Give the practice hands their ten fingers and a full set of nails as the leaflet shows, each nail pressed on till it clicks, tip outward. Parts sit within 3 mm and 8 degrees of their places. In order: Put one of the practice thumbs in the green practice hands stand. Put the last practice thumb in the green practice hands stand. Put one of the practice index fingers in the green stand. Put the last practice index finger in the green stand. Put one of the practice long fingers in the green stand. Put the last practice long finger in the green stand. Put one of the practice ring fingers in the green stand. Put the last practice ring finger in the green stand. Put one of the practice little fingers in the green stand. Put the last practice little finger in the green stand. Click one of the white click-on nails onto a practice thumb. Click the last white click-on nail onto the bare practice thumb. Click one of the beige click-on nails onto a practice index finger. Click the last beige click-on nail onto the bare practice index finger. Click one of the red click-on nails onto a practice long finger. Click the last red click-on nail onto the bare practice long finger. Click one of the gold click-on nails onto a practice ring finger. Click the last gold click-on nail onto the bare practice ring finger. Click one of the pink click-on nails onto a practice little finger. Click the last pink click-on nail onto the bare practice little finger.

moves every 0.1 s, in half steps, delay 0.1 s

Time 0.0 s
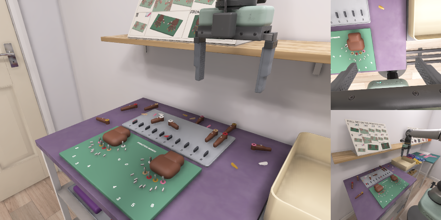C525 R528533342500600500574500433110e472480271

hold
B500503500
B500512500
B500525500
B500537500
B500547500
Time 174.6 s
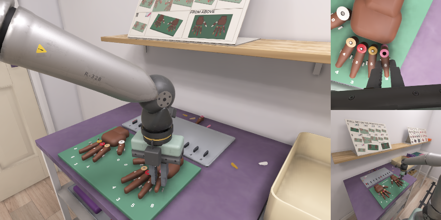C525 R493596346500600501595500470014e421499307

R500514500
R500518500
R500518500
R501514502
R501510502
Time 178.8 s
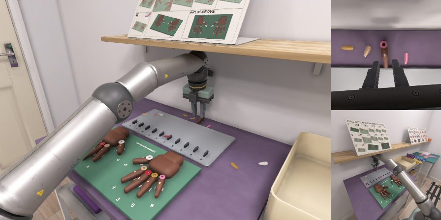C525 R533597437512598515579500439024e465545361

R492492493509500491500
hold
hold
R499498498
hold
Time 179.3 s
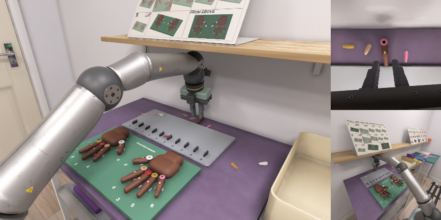C525 R532596436515597520579500439024e463538357

R500500500
R501502502
R501516502501500497500
R501528502502500495500
R502530504503500497500
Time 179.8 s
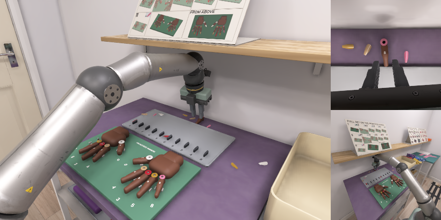C525 R532599436517596520579499439024e462537357

R504526505
R503516503
R500504500499500498476
hold
hold
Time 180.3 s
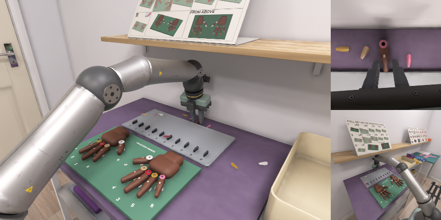C525 R533601436519596521579498439000e462537357

R501510502501500502500
R501502502
R501484502
R496464500
R468468488500504500500
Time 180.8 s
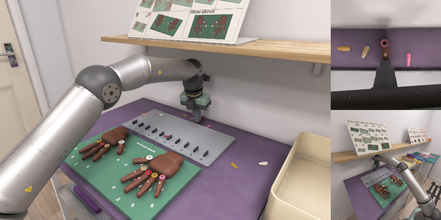C525 R533600436518596521579499439000e462537357

R439486477500508500500
R415492468500512500500
R404488462500514500500
R397478461500516500500
R392470461500516500500
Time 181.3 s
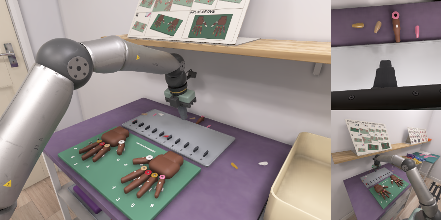C525 R512595429520596520573499432000e444517346

R390468460500516500500
R389474458500516500500
R389484458498516501500
R387492459498516501500
R387498459500516500500
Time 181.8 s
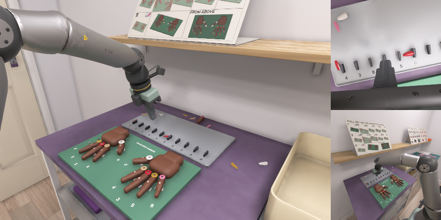C525 R479588416524596517560499420000e423504330

R387500459500516500500
R386500457500516500500
R386500457500516500500
R387498459500516500500
R393502463500516500500
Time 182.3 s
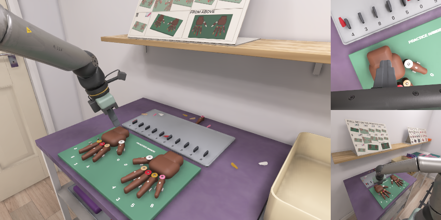C525 R450588405527595514548500413000e412499314

R414508469500512500500
R436518476500508500500
R466528487500506500500
R484532494
R495522498
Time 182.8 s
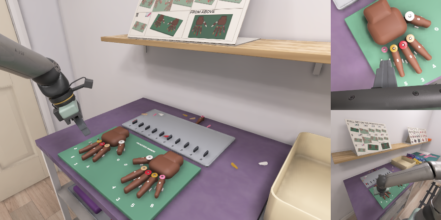C525 R432593398529595513540500408000e409499310

hold
hold
R501500502
R500498500
R497488499
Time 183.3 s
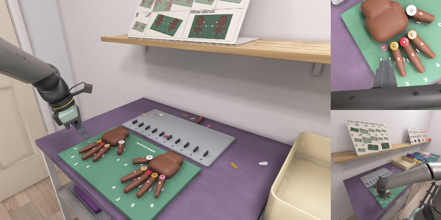C525 R432595398529595512540500408000e409499310

R503476501500498500500
R558478522497492503500
R619488545495484504524
R638498552495482504500
R625500544497484503500
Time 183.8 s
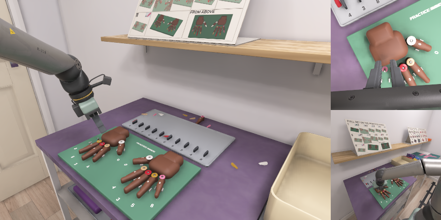C525 R452590406525596512549499413024e414500318

R618504543497484503500
R618504543497484503500
R618504543497484503500
R618504543499484503500
R616512544499484503500
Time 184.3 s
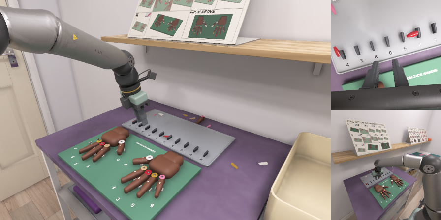C525 R485591418519597513562498421024e429507337

R614522543499486503500
R611528542499486503500
R608528539499486503500
R593520535499488503500
R575510530501490502500
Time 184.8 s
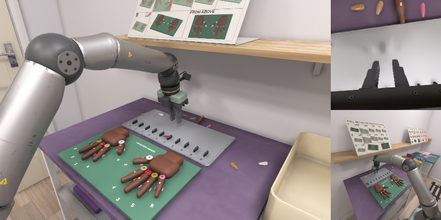C525 R514598429513598513572499430024e450525352

R572500529500490500500
R577498529498490501500
R569496526501490502500
R553494520501492502500
R529496511
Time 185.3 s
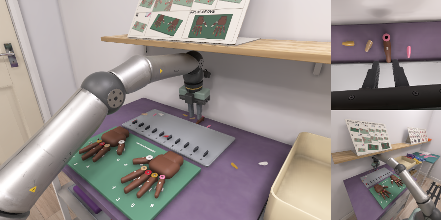C525 R533596436510599514578500438024e466547362

hold
hold
hold
hold
hold
hold
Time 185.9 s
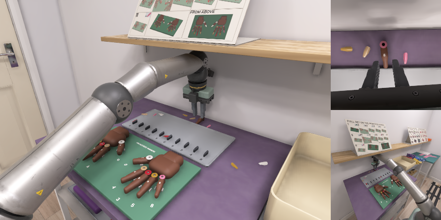C525 R534597437511599514578500438024e467549363

R498498501
hold
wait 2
R501518502
R502534504
R502536505
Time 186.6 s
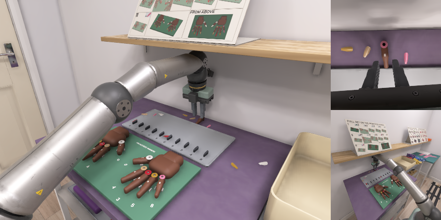C525 R534600437511599514578500438024e467549363

R502528504
R501516502
R500504500500500500476
hold
hold
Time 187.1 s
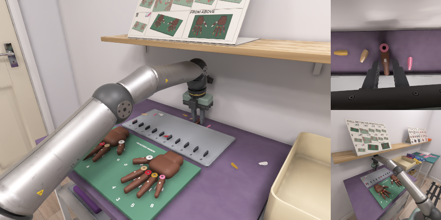C525 R534604438511599514578500438024e467550363

hold
hold
hold
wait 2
R500496500
R500476500
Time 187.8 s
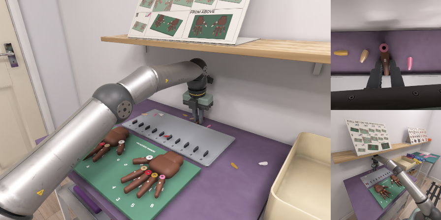C525 R534604438511599514578500438014e467550363

R495458498
R471470489500506500500
R445490481500510500500
R431498474500512500500
R418500469498516501500
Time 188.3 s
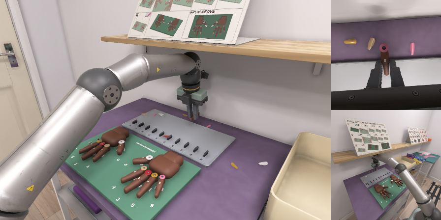C525 R524598434512598513574500433014e458535358

R404498462498520501500
R394488460500520500500
R396478459500520500500
R397468461498520501500
R399462460498520501500
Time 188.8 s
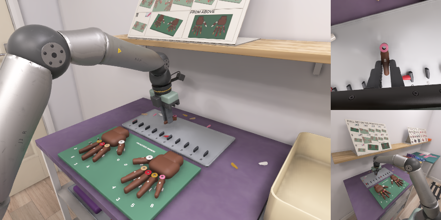C525 R496594423514598511560500420014e437514345

R399468460498520501500
R396478459498520501500
R394490460499520503500
R394496460499520503500
R392500461498514501500
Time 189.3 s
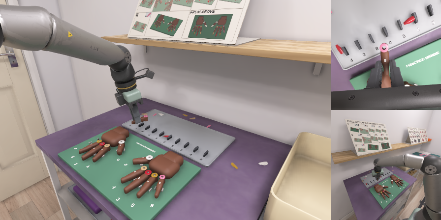C525 R467588412516598508543501410014e421503329

R392500461
R392500461500502500500
R395500462
R407504465
R426512472
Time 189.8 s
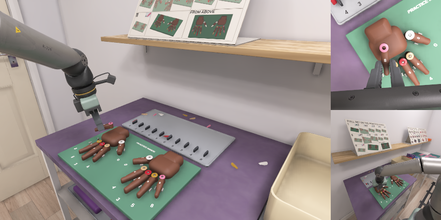C525 R439589401517598508540500408014e411499314

R451524483
R477534493
R493526499
hold
R500500500
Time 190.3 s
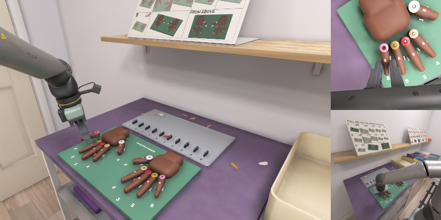C525 R432595398516598507540500409014e411499313

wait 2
R500502500
R498506501500502500500
R498508501
R498506501
R500504500
R503504501
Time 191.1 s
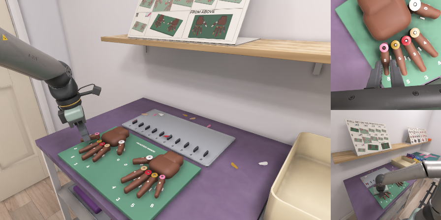C525 R432596398516598507540500408014e411499314

hold
R500504500
R500506500
R500508500
R500510500
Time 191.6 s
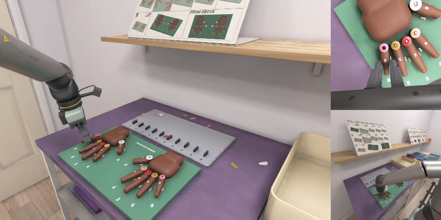C525 R432597398516598507540500408014e411499314

R500510500
R500510500
R500510500
R500510500500498500500
R501506497500494500500
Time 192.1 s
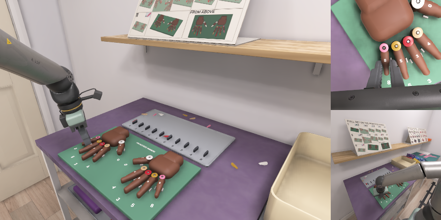C525 R432600398516598507540500408014e411499316

hold
R500502500
hold
hold
R500502500500500500514
R500502500500500500503
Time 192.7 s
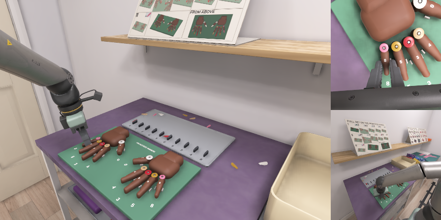C525 R432601398516598507542500409014e411499316

hold
hold
R500492500
R497470497
R507454510500496500500
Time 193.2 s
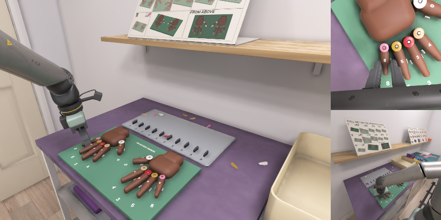C525 R432598398516598507542500409017e411499314

R544460544502486499500
R577474573504478498517
R591488584504474498500
R594498587504472498500
R594502587505472498500
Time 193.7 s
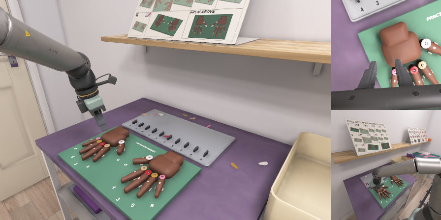C525 R448591414515598512557501418034e417502328

R593500585506472495500
R591500586506472495500
R592504588506472495500
R592510588506472493500
R591516586506472493500
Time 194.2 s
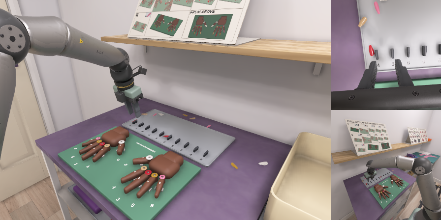C525 R476592440514597521579502438034e432514348

R588520583506474495500
R580518576506478495500
R561514558504482494500
R537510538503488497500
R516504517
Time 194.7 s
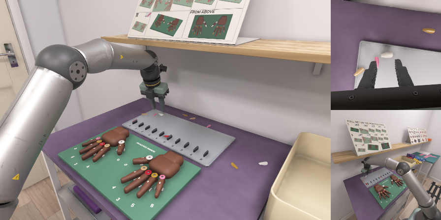C525 R494596457514595526589500454034e446530362

hold
R498498501502500499500
hold
hold
R501498506504502498504
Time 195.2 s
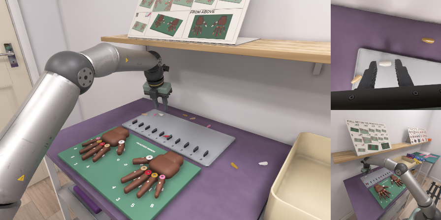C525 R495596458514595528589500455034e446531363

R500498511507504497500
hold
hold
hold
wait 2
R504518509505500496462
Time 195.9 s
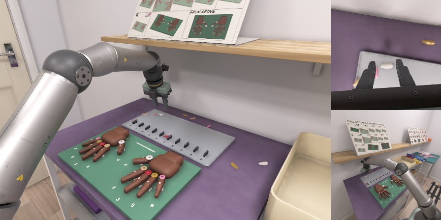C525 R495596460516594530588500453038e445530362

R508534514510500493500
R505532511509500496500
R504520505505500498500
R501512502
R500508500
